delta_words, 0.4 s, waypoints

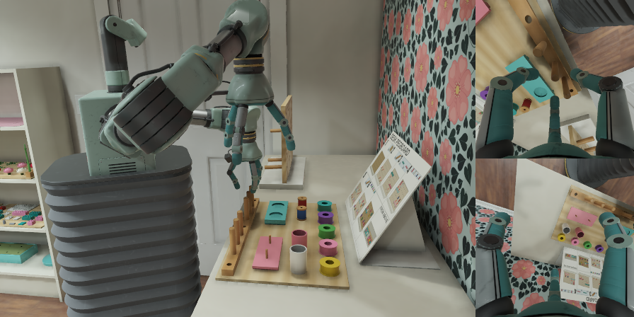R 20 179 738, 0 100 0, 37 0 93, 142, tips 0 -82 147, 71 41 147, -71 41 147. L 16 407 1148, 0 100 0, -98 0 19, 58, tips 0 37 147, 32 -19 147, -32 -19 147. Base. Camera 530, -1 26 96, 100 5 0

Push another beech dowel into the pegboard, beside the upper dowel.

R right 0 tipaway 0t500500500i500500500 L down 9 tipaway 0 close 6t500495500i496502500m504502500 B500500500
